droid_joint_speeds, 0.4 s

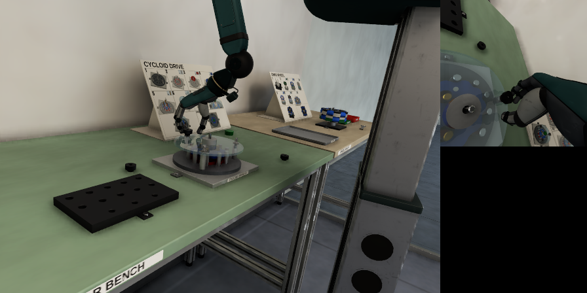R joints -3 79 121 -60 -24, 434 22 90, 10 -24 -97, 93 38 1, 33, tips 15 25 125, 25 75 126, 6 70 125. Torso joints 980. Base. Camera 16 809 297, 36 -89 -27, -91 -41 12

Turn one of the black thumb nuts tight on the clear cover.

[-0.20, -0.03, -0.11, 0.15, 0.01, 0.70, 0.000, 0.000, 0.000, 0.000, -0.004, -0.001, 0.000, 0.000, 0.000, 0.000, 0.000, 0.000, -0.002]
